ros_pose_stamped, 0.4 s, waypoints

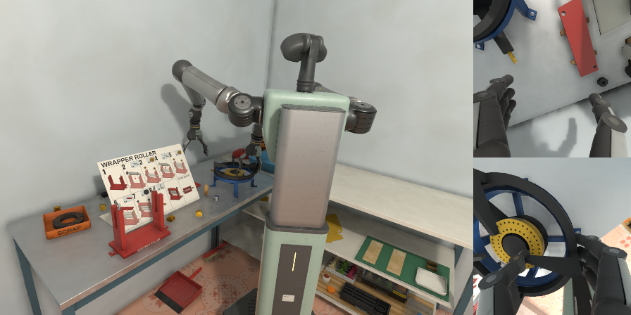R 398 180 113, -2 17 -98, 14 -97 -17, 73, tips 0 -45 145, 23 41 147, 0 46 147, -23 42 147. L 485 505 156, -1 0 -100, -40 92 0, 122, tips 0 71 145, 23 -69 146, 0 -69 147, -23 -69 147. Base. Camera -985 235 655, 94 1 -33, 3 -100 6
right_pose: {position: {x: 0.3984, y: 0.1804, z: 0.1133}, orientation: {x: -0.994, y: -0.070, z: 0.003, w: 0.088}}
right_gripper: {position: 0.0733}
right_thumb: {thumb_x: 0.0000, thumb_y: -0.0451, thumb_z: 0.1449}
right_index: {index_x: 0.0230, index_y: 0.0413, index_z: 0.1467}
right_middle: {middle_x: 0.0000, middle_y: 0.0459, middle_z: 0.1468}
right_ring: {ring_x: -0.0230, ring_y: 0.0415, ring_z: 0.1466}
left_pose: {position: {x: 0.4851, y: 0.5048, z: 0.1562}, orientation: {x: 0.203, y: -0.979, z: -0.001, w: 0.004}}
left_gripper: {position: 0.1225}
left_thumb: {thumb_x: 0.0000, thumb_y: 0.0711, thumb_z: 0.1450}
left_index: {index_x: 0.0230, index_y: -0.0691, index_z: 0.1464}
left_middle: {middle_x: 0.0000, middle_y: -0.0691, middle_z: 0.1465}
left_ring: {ring_x: -0.0230, ring_y: -0.0693, ring_z: 0.1468}
base: {forward: 0.0000, left: 0.0000, turn_left: 0.000}

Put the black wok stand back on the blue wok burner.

right_pose: {position: {x: 0.3990, y: 0.1804, z: 0.1082}, orientation: {x: -0.993, y: -0.065, z: -0.001, w: 0.101}}
right_gripper: {position: 0.0582}
right_thumb: {thumb_x: 0.0000, thumb_y: -0.0118, thumb_z: 0.1381}
right_index: {index_x: 0.0230, index_y: 0.0198, index_z: 0.1435}
right_middle: {middle_x: 0.0000, middle_y: 0.0230, middle_z: 0.1438}
right_ring: {ring_x: -0.0230, ring_y: 0.0200, ring_z: 0.1436}
left_pose: {position: {x: 0.4849, y: 0.5047, z: 0.1565}, orientation: {x: 0.203, y: -0.979, z: -0.001, w: 0.003}}
left_gripper: {position: 0.1227}
left_thumb: {thumb_x: 0.0000, thumb_y: 0.0716, thumb_z: 0.1452}
left_index: {index_x: 0.0230, index_y: -0.0687, index_z: 0.1463}
left_middle: {middle_x: 0.0000, middle_y: -0.0692, middle_z: 0.1464}
left_ring: {ring_x: -0.0230, ring_y: -0.0692, ring_z: 0.1469}
